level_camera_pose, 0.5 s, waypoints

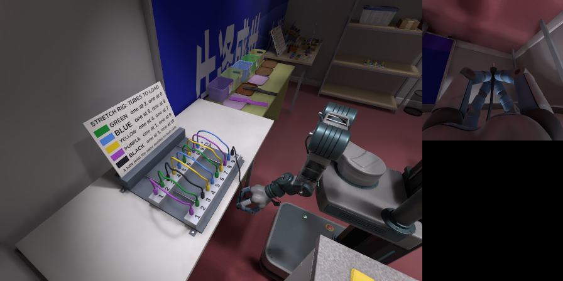R 156 849 506, -66 74 9, -61 -47 -63, 12, tips 0 -16 158, 19 0 157, 0 15 158, -15 0 158. Base. Camera 1515, 1 66 75, 100 -1 0
R539712377434574509439453437012t500500500i500500500m500500500r500500500 B500500500

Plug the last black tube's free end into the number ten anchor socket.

R539712377434574509439453437000t500506496i490500496m500484493r515500493
